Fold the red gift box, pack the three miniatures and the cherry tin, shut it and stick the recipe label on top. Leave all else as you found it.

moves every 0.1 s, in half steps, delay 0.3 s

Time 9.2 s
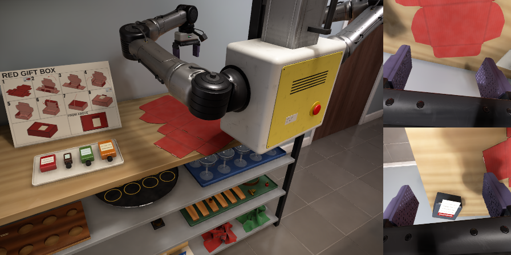C532 R615598556500600500417500443094e681529516 L497589545500600500418500443094e455556476

hold
hold
hold
hold
hold
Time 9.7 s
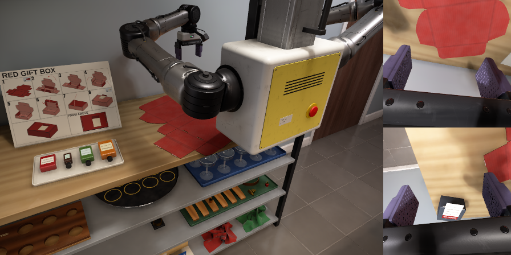C532 R617598553500600500415500447094e682529509 L499589547500600500415500447094e454556480

hold
hold
hold
hold
Re500494504 Le498496501
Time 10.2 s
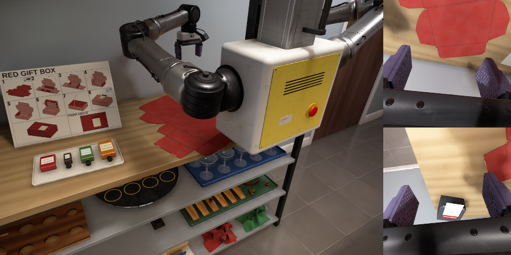C532 R617598553500600500415500447094e682529509 L499589547500600500415500447094e454556480

R500502500 L500502500
Re501490506 Le497492499
Re499488507 Le497492499
Re500486509 Le497490499
Re501486511 Le496490502
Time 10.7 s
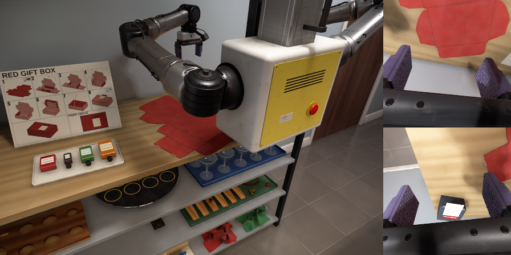C532 R617599553500600500415500447094e682528510 L499589547500600500415500447094e454555480

Re501484511 Le496488500
Re499484512 Le496488500
Re500482513 Le497486499
Re500482513 Le498484501
Re501482515 Le498484501
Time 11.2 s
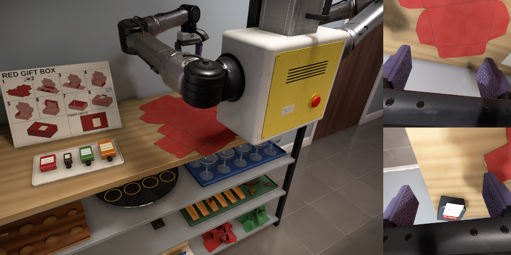C532 R617599553500600500415500447094e682523513 L499589547500600500415500447094e453552480

Re501482515 Le498484501
Re499482516 Le497482499
Re501484515 Le498482501
Re501484515 Le498482501
Re501486515 Le498484501
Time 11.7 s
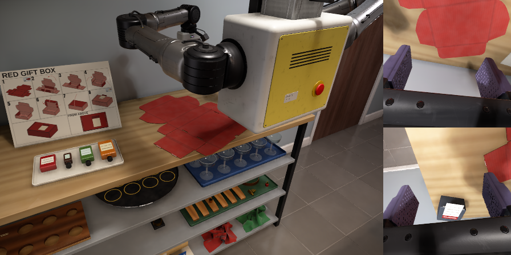C532 R617599553500600500415500447094e682518517 L499589547500600500415500447094e452547480

Re501488515 Le500484500
Re502490514 Le500482500
Re502490514 Le500480500
Re502492514 Le500480500
Re502494513 Le500480500
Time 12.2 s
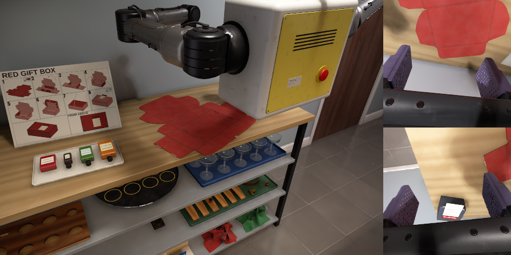C532 R617599553500600500415500447094e682515520 L499589547500600500415500447094e452543480

Re503496510 Le502482499
Re504500509 Le502484499
Re504500509 Le502482499
Re503502507 Le503480501
Re504504505 Le503482501
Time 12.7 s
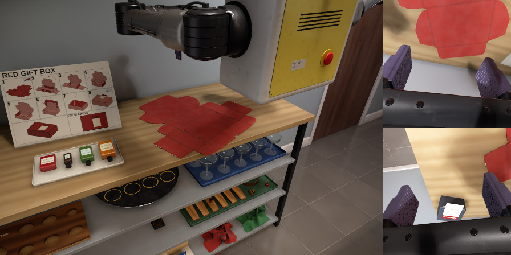C532 R617599553500600500415500447094e683514524 L499589547500600500415500447094e452537480

Re504504503 Le503482501
Re504504500 Le502484499
Re504506500 Le504486498
R500498500e504506498 Le504484500
Re503506496 Le504482500
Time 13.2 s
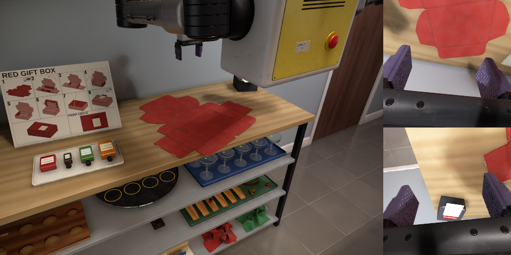C532 R617599553500600500415500447094e684515525 L499589547500600500415500447094e453532480

Re503508496 L500500500e504484500
Re502506495 Le504484500
Re502506495 Le506484499
Re501504493 Le506484499
hold
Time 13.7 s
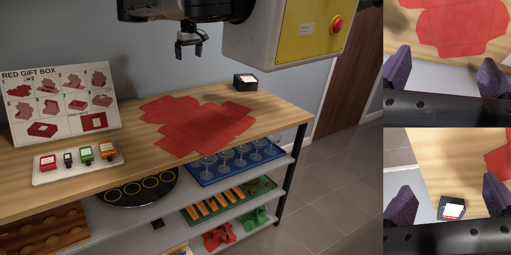C532 R617598553500600500415500447094e685516525 L499589547500600500415500447094e454529480

Re500502496 L500500500e503490501
R499498498e500500496 Le503490501
hold
Re499500498 Le502494499
hold
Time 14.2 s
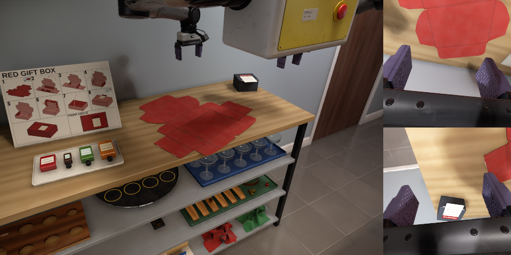C532 R617598553500600500415500447094e685517523 L499589547500600500415500447094e456524480

hold
hold
hold
hold
L500498500
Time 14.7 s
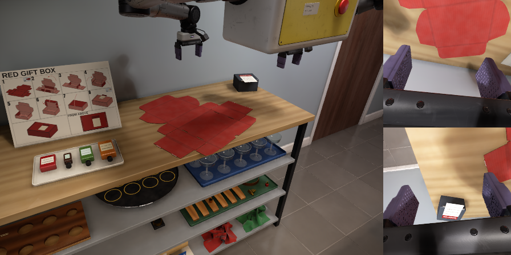C532 R617599553500600500415500447094e685518523 L499589547500600500415500447094e456524480

hold
R482508504500498500460 L493510486500498500460
R443528512500494500460 L479536452500494500460
R409546515500490500460 L465556423500490500460
R392554516500488500500 L458564413500488500460
R389554522500488500460 L460566413500486500460
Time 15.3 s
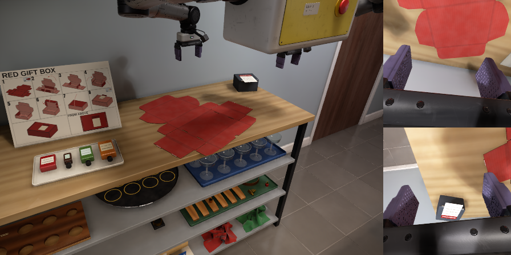C532 R612601554500600500416500445094e683529522 L498592543500600500417500445093e453526477

R387554523500486500460 L461570410500486500460e453528434
R386556521503486501460 L460570408500488500460e456526432
R386556521503486501460 L459570409500488500460e462528430
R388556521500488500460 L460570408499488498460
R390556520500488500460 L461568410499488498462
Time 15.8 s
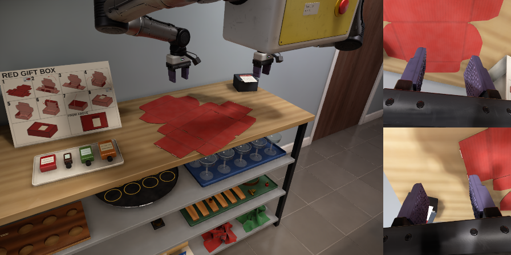C532 R582616560500600500424500435050e656561526 L486611518500600500424500435048e439534459

R391556521502488499500 L459568411500486500500
R395556522503488501500 L459568415500488500500
R404556522501488502500 L461568423500490500500e486522443
R427558524500492500500 L465568446500492500500e495520462
R452560525500496500500 L467564469500494500500
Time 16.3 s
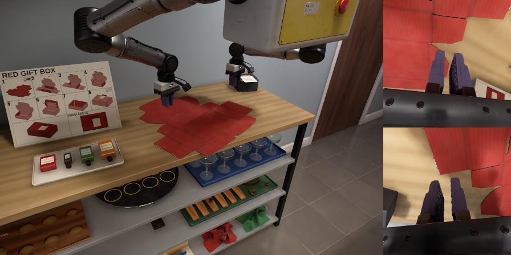C532 R552631565500600500432500427005e624573529 L475630494500600500432500427003e431542439

R474562528503498501500 L471562490
R490558525 L476556500
R498536514 L487532504
L496510502
hold
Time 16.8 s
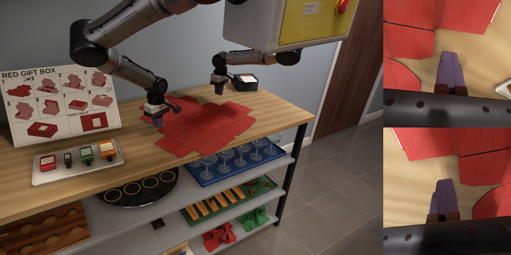C532 R539647572500600500435500424000e604575529 L467648486500600500435500424000e433549433

hold
R498518496 L503516505
R495534494 L507532510
R494534492 L509534509
R495526494 L507526505
R495516494 L505516506
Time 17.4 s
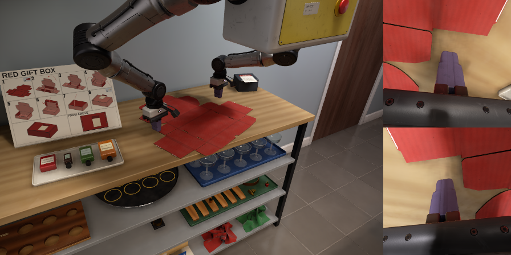C532 R539652572500600500435500424000e601575528 L467651487500600500435500424000e435552435

R495510494 L506510508
R495506494 L505506506
R495502494 L505504506e504498513
R495502494 L505502506e504498513
R495500494498500501500 L506500508
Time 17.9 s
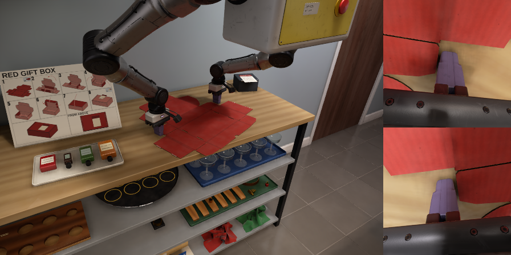C532 R537657570500600500435500424000e597576526 L469657489500600500435500424000e438555437

R496498495492500506500 L505496506506500495500
R496494495485500511500 L505494506515500489500
R495494494485500516500 L505492506519500489500
R495494494488500517500 L505492506520500490500
R496496495489500519500 L507494505520500490500
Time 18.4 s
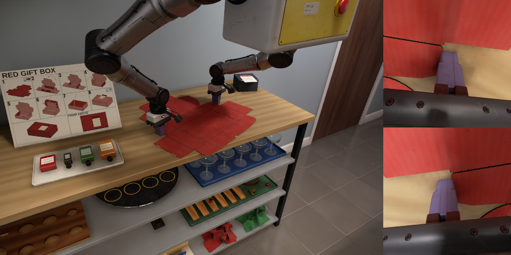C532 R537657569497600497435496424000e598576526 L469657489502600503436503424000e438555436

R496496495489500519500 L505492506521500492500
R495490494496502520500 L505488506521498499500
R492484493506504522500 L507482505520496508500
R493478490513506523500 L511476508520494515500
R492474488515506522500 L511472513519494517500
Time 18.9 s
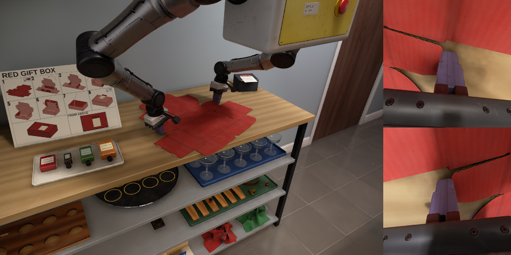C532 R537656569484598488437480425000e601577526 L469656490509598518437519425000e435555430

R488472484510504515500 L515468517514496511500
R483470479 L517466521
R477468475 L521464525504500500500
R474470468e504500500 L525466530e500492524
R469474464 L531470536
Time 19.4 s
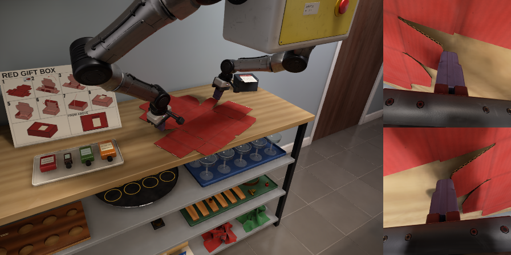C532 R535648568467594499437477426000e614580522 L471648491497595532437523426000e435556422

R469476464 L532476538
R468482462496500497500 L534482539499500498500
R465492459495498494500 L535492541496502495500
R462502458492496493500 L536502543493504490500
R465512459490496489500 L535512541492504488500e523502553
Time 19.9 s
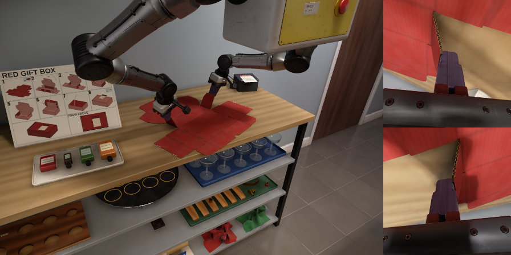C532 R528640559467594498437476426000e613581521 L478640499497594533437524426000e436556429

R468524462489496487500 L532524538489504487500
R470534466489496487500 L530532534488504488500
R478542473489496487500 L524542526489504487500
R483546479489496487500 L518546518489504487500
R490542489492498493500 L509542509493502490500
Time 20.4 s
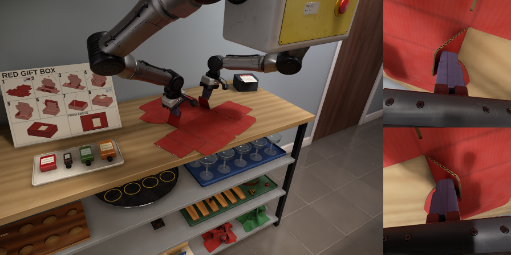C532 R519643548476596489437476426000e601581519 L487644510507596525437524426000e443557443

R496536495496500495500 L503534505496502495500
R501526497 L500526500
R504510503502500499500 L498512496
R526490521506500495500 L484490472495500504500
R549474538511500490500 L469472444489500510500e458474472
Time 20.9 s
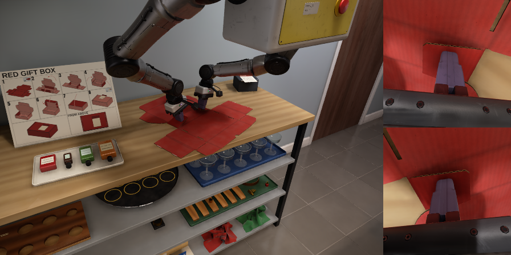C532 R516654544484597481437476426000e591581518 L490654514516597518437524426000e450562448

R566466540513500489500 L470466428487500511500e450468466
R577470532513498489500 L482470420487500511500
R587482514511500490500 L501480413489500510500
R592492498509500491500 L517490410490500507500
R592500480506500495500 L534500413492500506500e491508462
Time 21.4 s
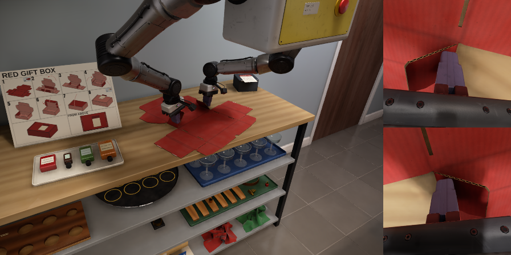C532 R527649552491599489436486425000e603580522 L485649502510599511436515425000e441557440

R591504468503500496500 L546506416495500504500e501514469
R593508462503500496500 L552508415496500502500e505520469
R591508463503500496500 L551508416495500503500e509524467
R591508463503500496500 L551508416495500504500e511526468
R589508464503500496500 L551508418497500504500e513528467
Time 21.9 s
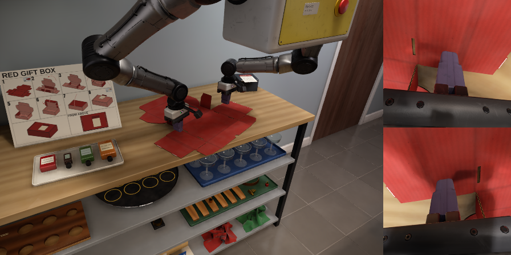C532 R551648548496600496435495424000e628580518 L493648478504600505435506424000e439559430

R591508463503500496500 L551508418496500502500e516528468
R583508465504500498500 L547508422496500502500e518526469
R552506479 L530504452
L510502484498500501500
R496498502
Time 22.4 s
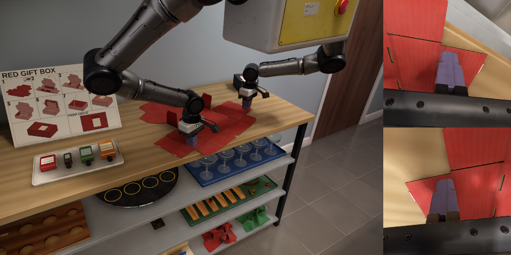C532 R576650538499600499435499424000e651575512 L506650455501600501435501424000e442566421

hold
R501504497 L502502499
R501514497 L506512499
R501524497 L510524502
R504526494 L510526502
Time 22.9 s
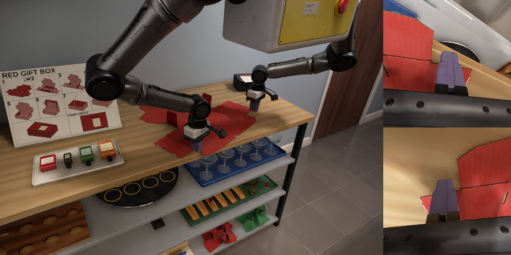C532 R581650536499600500435500424000e653574511 L509651451500600500435500424000e443567420

R502522495 L506522504
R495514494 L505514506
R493508495 L505508506
R495506494 L505506506
R495504494 L505504506
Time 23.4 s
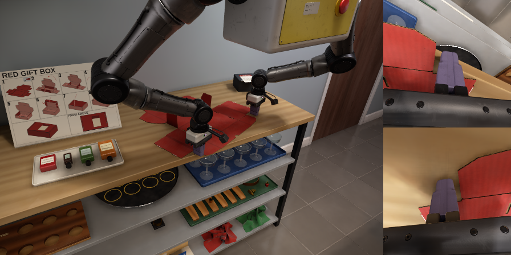C532 R581656535499600500435499424000e651576510 L511656452500600500435500424000e447570421

R495502494 L505502506
R495500494 L505500506502498499500
R495496494494500505500 L505496506506500495500
R495494494487500511500 L505494506513500489500e488492488
R495494494485500516500 L505492506519500489500
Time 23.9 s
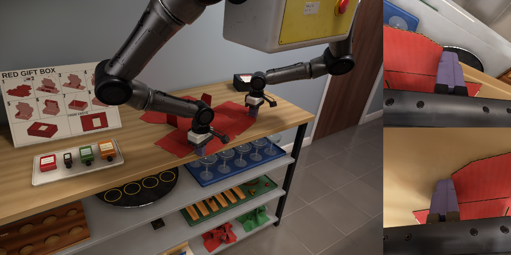C532 R579657534500600500435500424000e650577509 L512657453500600500435500424000e448571422

R495496494486500518500 L505492506522500490500
R495496494486500518500 L504494505522500490500
R495494494489500519500 L504492505520498490500
R495488494496502520500e524486500 L503488507520498499500
R494484492506504522500 L506482508520496508500
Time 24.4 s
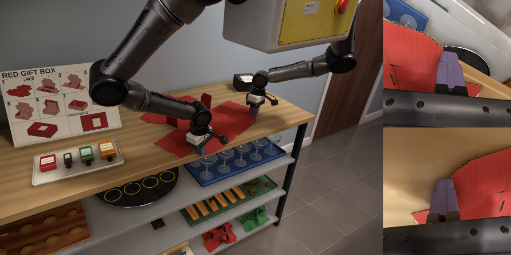C532 R579656534490599492436487424000e653575510 L512656454507599511436513424000e446570417

R493478490513506523500 L509476509521494516500
R489474487515506522500 L511472513520494519500
R488472484510504515500 L513468518514496511500e512510503
R483468479502502508500 L517466521e505502515
R479468475 L519466526
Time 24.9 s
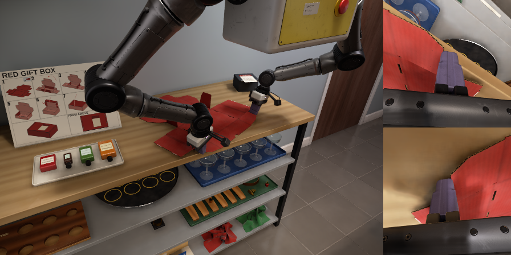C532 R579652533471596495437477426000e661571507 L513652454500596529437523426000e447572409

R475470470 L525468530
R469474464 L531470536
R470474466 L532474538
R468482462497500499500 L532482540499500498500e520512541
R465492459496498495500 L533492542496502495500e521510548
